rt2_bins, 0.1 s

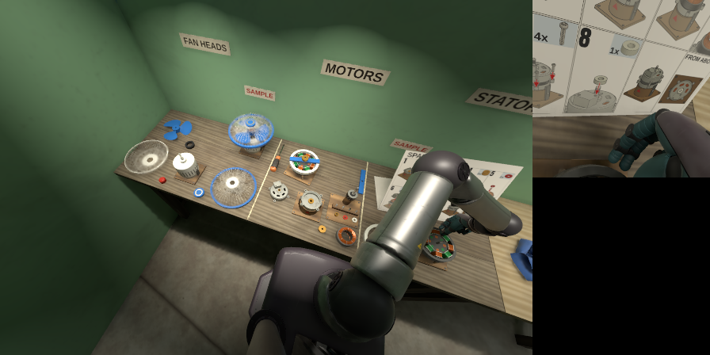R 469 -435 75, -25 14 -96, 84 -47 -29, 16, tips 15 30 124, 24 61 125, 6 62 125, -10 41 63, -21 39 59. Base. Camera 8 174 874, 49 18 -85, 33 -94 0

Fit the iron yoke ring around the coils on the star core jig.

0 128 128 138 123 119 128 208 128 128 128 128 128 128 128 128 128 128 128 129 128 128 128 128 128 128
